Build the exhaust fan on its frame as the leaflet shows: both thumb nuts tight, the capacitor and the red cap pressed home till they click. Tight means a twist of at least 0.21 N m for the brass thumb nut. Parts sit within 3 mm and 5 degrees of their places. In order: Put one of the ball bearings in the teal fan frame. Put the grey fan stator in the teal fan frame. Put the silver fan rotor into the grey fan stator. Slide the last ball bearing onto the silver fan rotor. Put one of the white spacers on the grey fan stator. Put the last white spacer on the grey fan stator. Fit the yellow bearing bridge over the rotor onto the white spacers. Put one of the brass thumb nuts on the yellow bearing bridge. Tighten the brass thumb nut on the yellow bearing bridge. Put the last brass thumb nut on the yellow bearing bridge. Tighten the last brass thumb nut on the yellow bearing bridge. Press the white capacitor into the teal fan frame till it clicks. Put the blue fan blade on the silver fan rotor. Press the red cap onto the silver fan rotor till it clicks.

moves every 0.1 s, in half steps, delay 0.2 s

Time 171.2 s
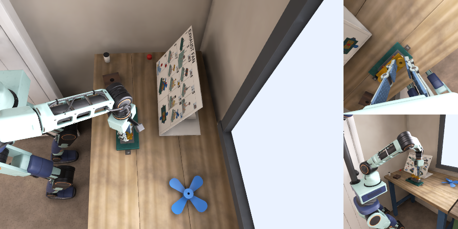C562 R474739350500600500451500413026e403641307

R500500502500608500500
R500500502500608500500
R500500502500606500500e500470531
R500500502500606500500
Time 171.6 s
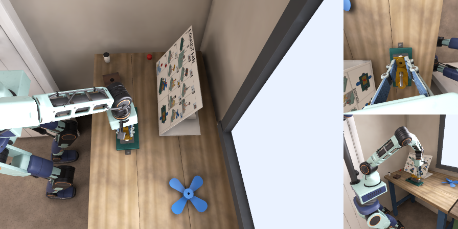C562 R474739350500600500403500477026e403634312

R500500500500608500500
R500500498500592500500e499478527
R500500498500564500500
R500500498500544500500
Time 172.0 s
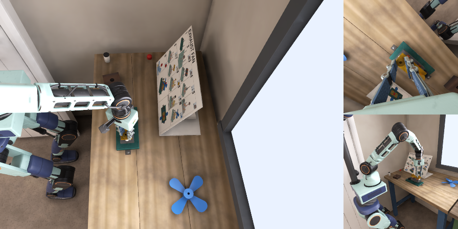C562 R474739350500600500416500554025e403627320

R500500500500536500500
R500500500500534500500
R500500500500534500500
R500500500500552500500
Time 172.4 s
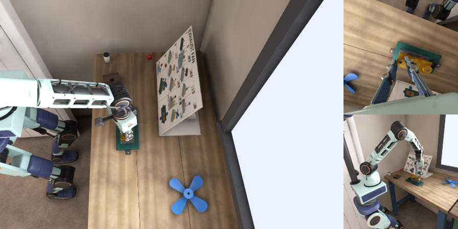C562 R474739350501600500439500579025e403624323

R500500500500580500500e503484524
R498500500500602500500
R498500500500608500500
R498500500500606502500e503486532
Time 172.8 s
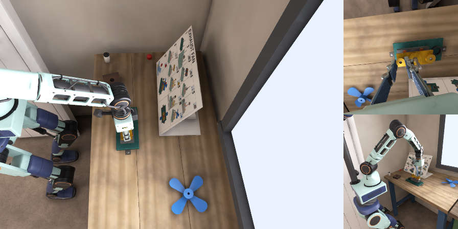C562 R474739350501600500485500599025e403622327

R498500500500608502500
R498500500500608500500
R498500502500608500500
R498500502500606500500e502490530
